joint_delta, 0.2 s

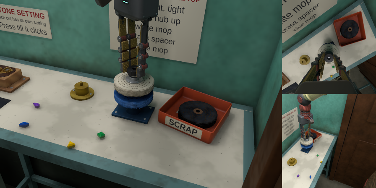R joints -5 33 22 70 0 54 18, 730 61 141, 1 0 -100, -22 -97 0, 31. Torso joints 263. Camera 292 -268 424, 68 48 -55, 59 -81 3

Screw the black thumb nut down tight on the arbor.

R503499501501511499783491
